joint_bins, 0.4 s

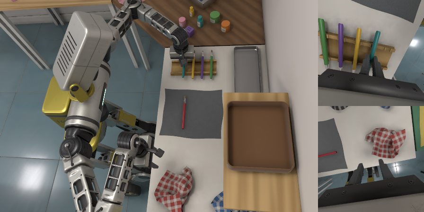R joints 99 64 -82 143 91 -94 80, 316 -201 161, 26 0 -97, 0 -100 0, 45. L joints 69 73 -74 114 83 -88 -49, 382 327 46, 0 -1 -100, -100 0 0, 10. Torso joints 326. Base. Camera 549 -502 1222, -20 44 -88, 98 10 -17

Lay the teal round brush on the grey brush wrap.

128 128 128 128 128 128 128 104 136 107 134 138 132 111 158 18 128 128 128 128
